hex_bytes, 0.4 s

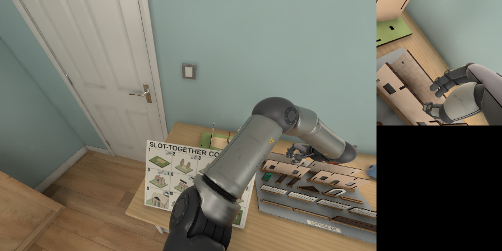R 472 487 342, 1 100 0, 22 0 98, 18, tips 12 24 104, 20 54 105, 5 54 105, -8 34 55. Base. Head -75 40. Camera 630, 0 64 77, 100 0 0

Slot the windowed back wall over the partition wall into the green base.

7E97F68247FD808841C60800800800800800800800800800800800800800800800800800
